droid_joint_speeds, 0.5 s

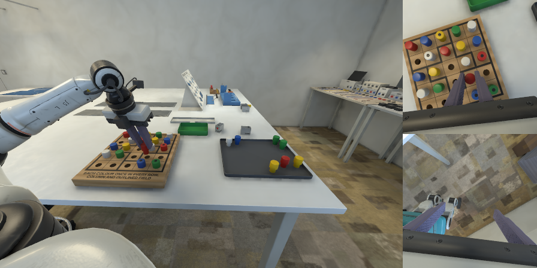R joints 2 139 25 94 -36 105 -158, 328 -339 275, 0 0 -100, 0 -100 0, 128. L joints 94 106 -66 119 -92 100 44, 321 538 88, 29 18 -94, 54 -84 0, 26. Torso joints 377. Base. Head 45 28. Camera 135 64 375, 63 62 -46, 70 -71 0

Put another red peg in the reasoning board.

[0.00, 0.00, 0.00, 0.00, 0.00, 0.00, 0.00, 0.00, -0.05, 0.06, -0.10, 0.05, -0.04, -0.14, 0.01, 0.87, 0.000, 0.000, 0.000, 0.000, 0.00, 0.00]
